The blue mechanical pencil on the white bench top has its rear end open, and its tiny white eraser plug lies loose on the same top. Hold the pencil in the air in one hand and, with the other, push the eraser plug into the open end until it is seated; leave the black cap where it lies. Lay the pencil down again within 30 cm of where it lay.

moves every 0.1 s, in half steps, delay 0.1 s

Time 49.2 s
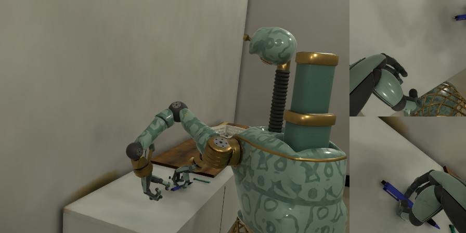C511 R516642605490599494428497569001t515529591i517546591m505538553e592584591 L502622541589546505546415474018t514482591i514439592m506464562e508552558

Rt500499500i500501500
Rt500498500i500502500
Rt500496500i500504500
Rt500495501i500505500
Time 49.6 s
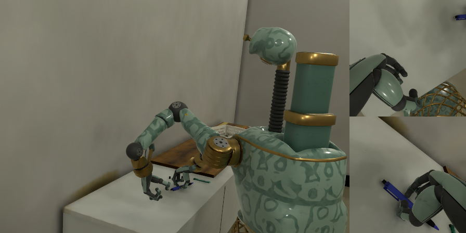C511 R516642605490599494428497569002t515528591i516548592m505538553e592584591 L502622541589546505546415474018t514482591i514439592m506464562e508552558

Rt499494500i499508500m500499504
Rt499497500m500500505
Ri498504500m500500505
Rm500500505
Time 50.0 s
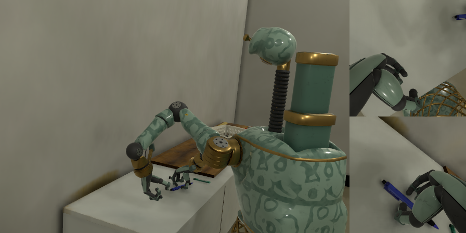C511 R516642605490599494428497569011t515522591i516555592m505537556e592584591 L502622541589546505546415474018t514482591i514439592m506464562e508552558

Ri499501500m500499504
R501494498m500499504
R501490498
R501482498
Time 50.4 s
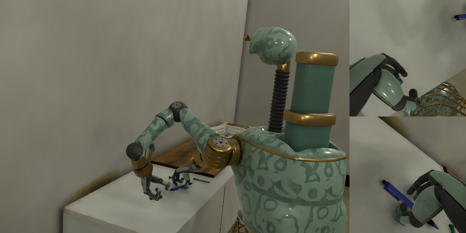C511 R516641605490599494428497569012t514522591i514557592m505536561e592584591 L502622541589546505546415474018t514482591i514439592m506464562e508552558

R503474497t500496500i500504500
R509464494t499493500i499506500e506486509
R512456491e511482511
R513448486
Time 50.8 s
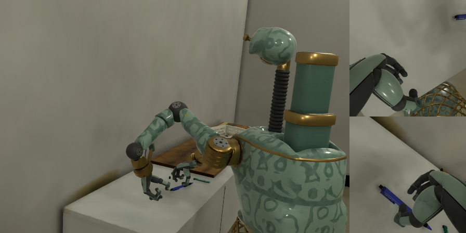C511 R516637604490599494428497569015t514520591i514559592m505536562e593581592 L502622541589546505546415474018t514482591i514439592m506464562e508552558

R514448484
R513460486
R508474492
R505488495
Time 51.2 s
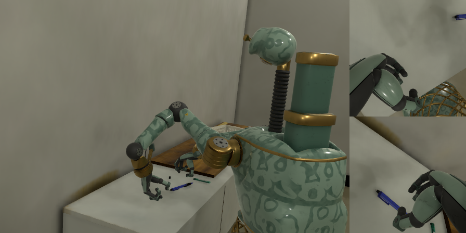C511 R519626602490599495428496569022t513515591i513563592m505536562e596575595 L502622541589546505546415474018t514482591i514439592m506464562e508552558

hold
hold
hold
hold
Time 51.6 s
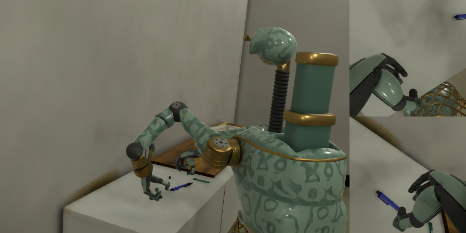C511 R519624601490599494428497569022t513515591i513563592m505536562e596574595 L502622541589546505546415474018t514482591i514439592m506464562e508552558

hold
hold
hold
hold
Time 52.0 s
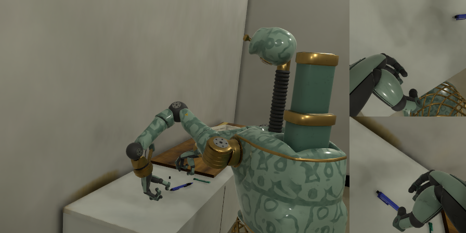C511 R519624601490599494428497569022t513515591i513563592m505536562e596574595 L502622541589546505546415474018t514482591i514439592m506464562e508552558

hold
hold
hold
hold
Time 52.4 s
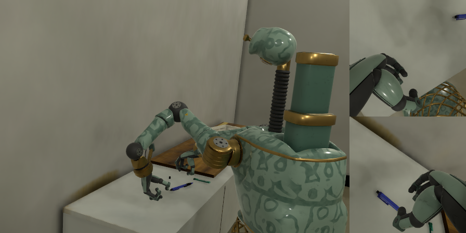C511 R519624601490599494428497569022t513515591i513563592m505536562e596574595 L502622541589546505546415474018t514482591i514439592m506464562e508552558

done
